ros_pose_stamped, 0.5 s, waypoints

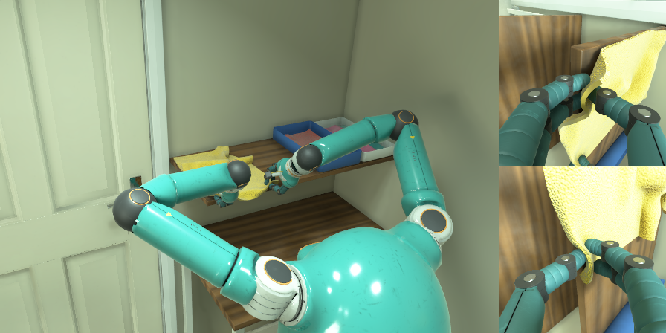R 485 -62 345, 71 3 -71, 71 -1 71, 1, tips 0 -4 146, 12 10 149, -12 17 143. L 489 119 347, 70 -15 -69, 70 -1 71, 0, tips 0 11 145, 12 0 146, -12 0 146. Base. Camera -593 653 1069, 77 -45 -46, -49 -87 4
right_pose: {position: {x: 0.4854, y: -0.0624, z: 0.3448}, orientation: {x: 0.653, y: 0.654, z: 0.281, w: 0.258}}
right_gripper: {position: 0.0010}
right_thumb: {thumb_x: 0.0000, thumb_y: -0.0044, thumb_z: 0.1459}
right_index: {index_x: 0.0115, index_y: 0.0102, index_z: 0.1490}
right_middle: {middle_x: -0.0115, middle_y: 0.0173, middle_z: 0.1431}
left_pose: {position: {x: 0.4887, y: 0.1188, z: 0.3465}, orientation: {x: 0.673, y: 0.628, z: 0.225, w: 0.319}}
left_gripper: {position: 0.0000}
left_thumb: {thumb_x: 0.0000, thumb_y: 0.0108, thumb_z: 0.1453}
left_index: {index_x: 0.0115, index_y: -0.0001, index_z: 0.1462}
left_middle: {middle_x: -0.0115, middle_y: -0.0002, middle_z: 0.1465}
base: {forward: 0.0000, left: 0.0000, turn_left: 0.000}

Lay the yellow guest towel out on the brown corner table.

right_pose: {position: {x: 0.4809, y: -0.0658, z: 0.3818}, orientation: {x: 0.653, y: 0.653, z: 0.282, w: 0.259}}
right_gripper: {position: 0.0000}
right_thumb: {thumb_x: 0.0000, thumb_y: 0.0259, thumb_z: 0.1257}
right_index: {index_x: 0.0115, index_y: -0.0226, index_z: 0.1323}
right_middle: {middle_x: -0.0115, middle_y: 0.0076, middle_z: 0.1400}
left_pose: {position: {x: 0.4838, y: 0.1212, z: 0.3819}, orientation: {x: 0.671, y: 0.630, z: 0.229, w: 0.316}}
left_thumb: {thumb_x: 0.0000, thumb_y: -0.0180, thumb_z: 0.1271}
left_index: {index_x: 0.0115, index_y: 0.0227, index_z: 0.1327}
left_middle: {middle_x: -0.0115, middle_y: 0.0226, middle_z: 0.1322}
base: {forward: 0.0002, left: 0.0001, turn_left: 0.000}
